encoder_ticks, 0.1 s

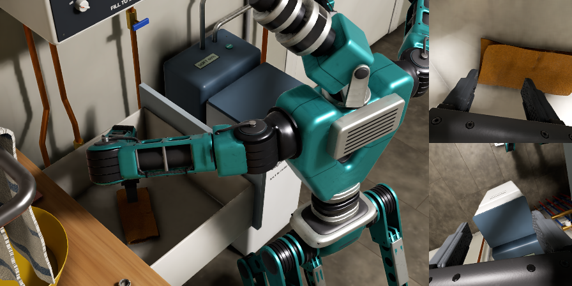R joints 103 52 -84 117 -76 101 -113, 380 -195 1018, 0 0 -100, 0 100 0, 94. L joints 77 60 -113 91 81 -53 105, 431 354 701, 5 -2 -100, -94 34 -6, 68. Torso joints 153. Camera -669 788 2041, 59 -38 -71, -54 -84 0
3214,2637,1096,3376,1188,3194,760,94,2925,2736,761,3087,2967,1448,3247,68,153

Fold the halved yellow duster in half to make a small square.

3214,2637,1095,3376,1187,3194,759,94,2914,2694,766,3029,2998,1427,3227,67,153
